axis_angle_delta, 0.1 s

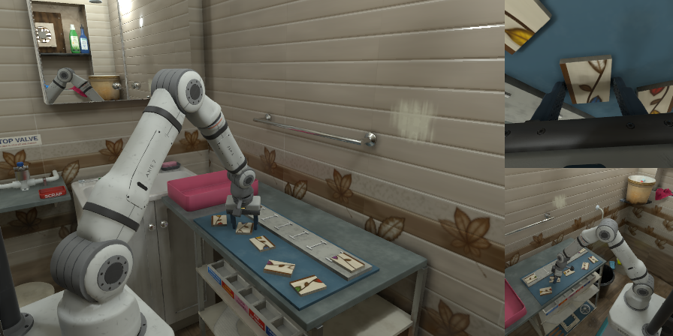R 621 180 26, 26 22 -94, -64 77 0, 64. Camera -126 -623 560, 67 69 -28, 71 -70 -1

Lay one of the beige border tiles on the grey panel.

position: 0.0 0.0 0.0; gripper: 4.7
